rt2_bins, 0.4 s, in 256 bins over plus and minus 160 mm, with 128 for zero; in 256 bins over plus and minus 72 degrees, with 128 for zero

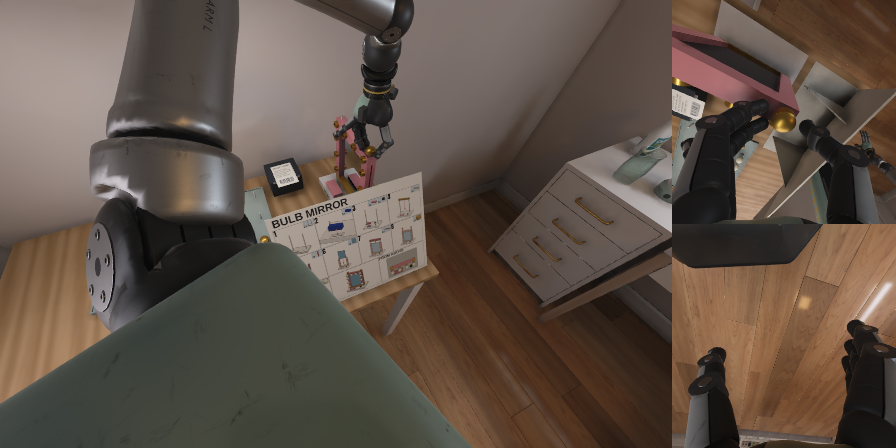R 92 -351 370, 0 -12 -99, 100 4 -1, 126, tips 0 -79 143, 23 77 145, 0 78 144, -23 78 145. L 553 432 1054, 0 -1 -100, 11 -99 1, 35, tips 0 27 145, 23 -26 147, 0 -26 147, -23 -101 130. Base. Head 49 53. Camera 103 56 1485, 40 45 -80, 75 -66 0

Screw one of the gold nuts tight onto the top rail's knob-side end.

0 128 128 128 128 128 128 0 128 128 128 128 128 128 128 128 128 128 128 128 127 127 129 129 128 141 212 128 121 127 128 134 127 128 134 127 128 131 130 128 128 128 128 128
